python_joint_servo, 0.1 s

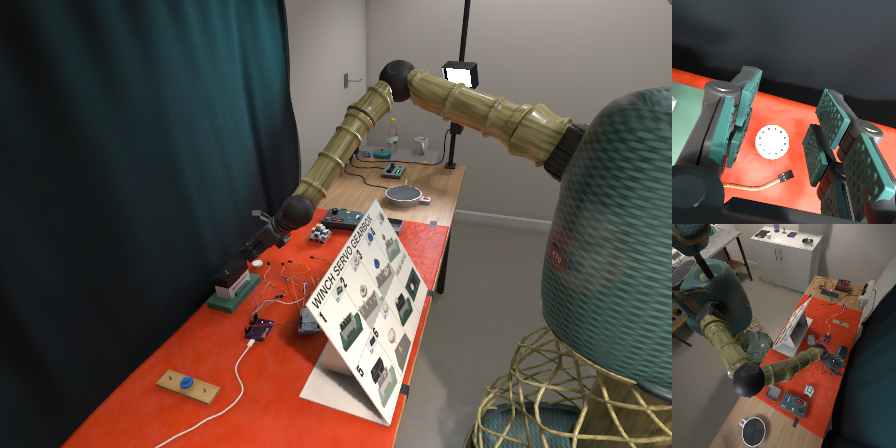R joints 112 42 40 101 41 51 107, 903 -351 67, 69 -26 -67, -35 -94 0, 46. Torso joints 577. Base. Camera 594 616 701, 5 -87 -50, -100 -3 -5
arm.servo_j([1.960, 0.739, 0.695, 1.762, 0.720, 0.897, 1.867])
arm.gripper.move(0.046)
torso.move(0.577)
base.move(0.000, 0.000, 0.000)

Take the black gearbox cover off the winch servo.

arm.servo_j([2.021, 0.727, 0.703, 1.775, 0.799, 0.915, 1.817])
arm.gripper.move(0.057)
